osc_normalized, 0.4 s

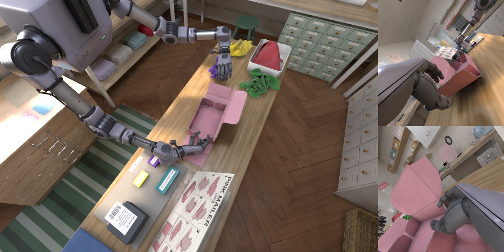R 594 -68 864, 12 98 -16, 99 -13 -1, 22, tips 20 22 124, 23 73 126, 5 44 72, -11 40 65, -27 38 58. L 590 303 926, 28 -51 -81, -7 84 -55, 50, tips 16 -14 125, 23 -79 125, 5 -79 125, -14 -80 122, -35 -80 109. Base. Camera 680 -464 1669, -19 46 -87, 94 35 -2

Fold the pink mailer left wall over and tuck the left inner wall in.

[0.000, 0.000, 0.000, 0.000, 0.000, 0.000, 0.41, 0.000, 0.000, 0.000, 0.000, 0.000, 0.000, 0.000, 0.000, 0.000, 0.000, 0.000, 0.000, 0.000, 0.000, 0.000, 0.005, 0.105, -0.083, 0.013, 0.039, 0.082, -0.04, 0.000, 0.000, 0.000, 0.000, 0.000, 0.000, 0.000, 0.000, 0.000, 0.000, 0.000, 0.000, 0.000, 0.000, 0.000, 0.000, 0.000, 0.000]
